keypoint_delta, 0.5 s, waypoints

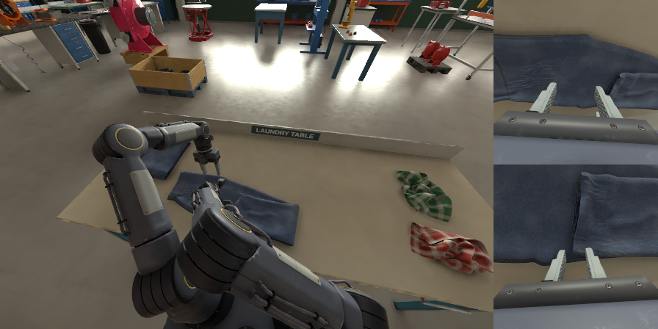R -89 692 315, 22 96 15, 96 -19 -20, 33. L -171 634 504, 12 96 -24, 96 -17 -21, 64. Base. Head 11 49. Camera 1583, 0 75 66, 100 0 0

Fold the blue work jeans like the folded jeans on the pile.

R496479501496499507497501507 L500500500 B500500500
